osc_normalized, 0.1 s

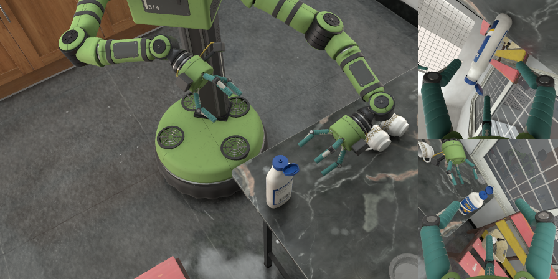R 470 289 301, 42 84 -34, 28 23 93, 102. L 496 511 139, 66 -67 -34, 15 56 -81, 102. Camera 1104 506 1082, -53 -25 -81, -26 96 -12

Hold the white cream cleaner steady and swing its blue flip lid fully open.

[0.000, 0.000, 0.000, 0.000, 0.000, 0.000, -1.00, 0.000, 0.000, 0.000, 0.000, 0.000, 0.000, -1.00]
